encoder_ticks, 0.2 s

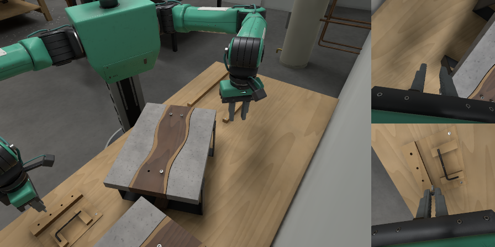R joints 111 68 -118 97 -83 80 -75, 569 -470 875, 0 0 -100, 98 19 0, 8. L joints 97 26 -85 75 -86 99 23, 694 140 994, 1 0 -100, -45 -89 -1, 26. Torso joints 534. Base. Camera 1068 -246 1471, -63 34 -69, 52 85 -5
3308,2821,706,3149,1099,2963,1197,8,3153,2341,1081,2899,1065,3176,2308,26,534,0,0,2048

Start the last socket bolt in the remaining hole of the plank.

3324,2784,734,3151,1122,2999,1126,0,3154,2345,1083,2954,1073,3176,2468,26,534,0,0,2048
